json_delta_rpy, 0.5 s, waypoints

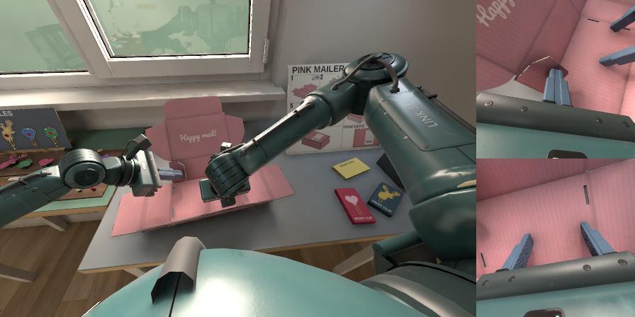R 381 -51 18, 43 0 -90, 0 -100 0, 80. L 457 71 51, 32 -67 -67, -95 -22 -23, 0. Base. Head -15 45. Camera 106 -21 431, 69 -18 -70, -26 -97 0

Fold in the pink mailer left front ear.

{"right": {"position": {"x": -0.1, "y": -1.3, "z": -13.9}, "rotation": {"roll": -0.2, "pitch": 1.2, "yaw": -0.5}}, "left": {"position": {"x": -56.1, "y": 111.0, "z": 6.8}, "rotation": {"roll": -0.7, "pitch": 11.1, "yaw": -11.3}}, "base": {"forward": 0.1, "left": 0.0, "turn_left": 0.0}}
